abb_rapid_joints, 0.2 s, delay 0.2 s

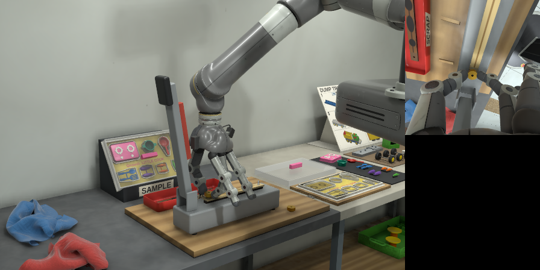R joints 2 72 53 104 118 -59 75, 464 331 115, 0 0 -100, -84 -54 0, 19, tips 0 -22 175, 30 114 166, 0 20 177, -30 112 167. Torso joints 952. Camera -691 689 543, 93 -27 -23, -28 -96 1
MoveAbsJ [1.8,72.1,52.9,104.0,117.8,-59.3,75.2], vmax, fine, tool0;
g_MoveTo 18.6;
Set_thumb [0.0,-22.3,174.9];
Set_index [30.3,114.1,165.8];
Set_middle [0.0,19.6,177.3];
Set_ring [-30.3,111.9,167.3];
Set_torso [951.9];

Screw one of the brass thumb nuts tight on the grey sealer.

MoveAbsJ [-3.0,67.1,45.9,104.0,122.1,-51.3,113.8], vmax, fine, tool0;
g_MoveTo 3.4;
Set_thumb [0.0,-15.4,172.4];
Set_index [30.3,106.1,170.8];
Set_middle [0.0,7.3,172.9];
Set_ring [-30.3,100.8,174.2];
Set_torso [953.7];
